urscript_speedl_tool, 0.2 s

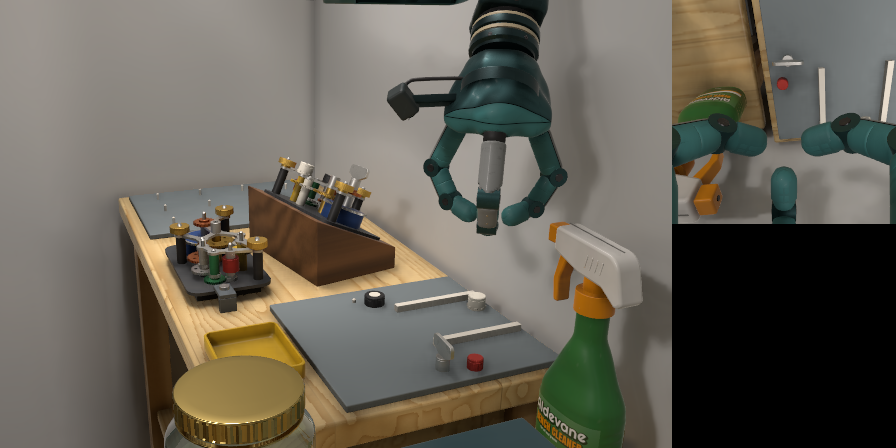R 143 225 654, -1 100 0, 24 0 97, 27, tips 0 -22 137, 19 11 137, -19 11 137. Base. Camera 379, 0 32 95, 100 -1 0

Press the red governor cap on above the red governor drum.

speedl(in_tool([-0.001, 0.001, 0.099, 0.00, 0.00, 0.00]), a=5)
rq_move(208)
set_thumb([0.000, 0.000, 0.000])
set_index([0.000, 0.000, 0.000])
set_middle([0.000, 0.000, 0.000])
set_base([0.000, 0.000, 0.00])
